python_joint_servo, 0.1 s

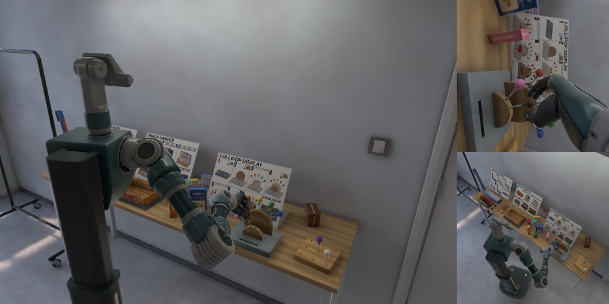R joints -43 42 20 126 -1 -42 3, 370 -441 141, 27 -64 -72, 95 29 10, 32, tips 14 23 124, 24 69 125, 6 71 125, -10 41 57, -22 41 52. Torso joints 793. Base. Camera -787 -573 884, 92 17 -36, 18 -98 1
arm.servo_j([-0.752, 0.739, 0.352, 2.191, -0.023, -0.726, 0.056])
arm.gripper.move(0.032)
arm.move_thumb(0.014, 0.023, 0.124)
arm.move_index(0.024, 0.069, 0.125)
arm.move_middle(0.006, 0.071, 0.125)
arm.move_ring(-0.010, 0.041, 0.057)
arm.move_little(-0.022, 0.041, 0.052)
torso.move(0.793)
base.move(0.000, 0.000, 0.000)

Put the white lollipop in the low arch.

arm.gripper.move(0.039)
arm.move_thumb(0.015, 0.020, 0.124)
arm.move_index(0.024, 0.073, 0.125)
arm.move_middle(0.006, 0.074, 0.125)
arm.move_ring(-0.010, 0.040, 0.062)
arm.move_little(-0.022, 0.040, 0.056)
